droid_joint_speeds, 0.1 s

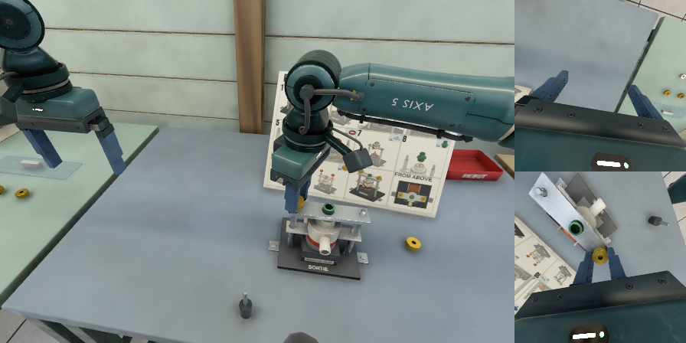R joints 98 17 -90 94 -82 91 -165, 433 -8 950, 0 0 -100, -89 45 0, 26. L joints 104 71 -85 108 101 -106 39, 402 348 1014, 0 0 -100, 0 100 0, 110. Torso joints 330. Base. Head 9 39. Camera 114 13 1269, 77 12 -63, 15 -99 0

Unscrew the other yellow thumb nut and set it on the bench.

[0.07, -0.02, -0.08, 0.02, 0.01, -0.04, 2.01, 0.63, 0.00, 0.00, 0.00, 0.00, 0.00, 0.00, 0.00, 0.00, 0.000, 0.000, 0.000, 0.00, 0.00, 0.00]
